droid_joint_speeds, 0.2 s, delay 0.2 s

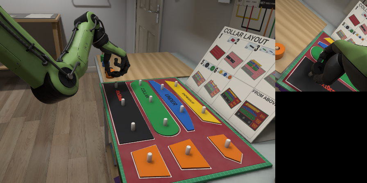R joints 13 31 106 -98 57, 497 -398 86, 1 0 -100, 53 -85 0, 34, tips 15 22 124, 24 70 125, 6 70 125, -10 43 56. Torso joints 712. Base. Camera -251 -634 397, 88 17 -45, 20 -98 3

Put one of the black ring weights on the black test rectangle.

[-0.06, -0.02, -0.06, 0.16, -0.10, 0.81, 0.000, 0.000, 0.000, 0.000, 0.000, 0.000, 0.000, 0.000, 0.000, 0.000, 0.000, 0.000, 0.000, 0.000, 0.000, 0.00]
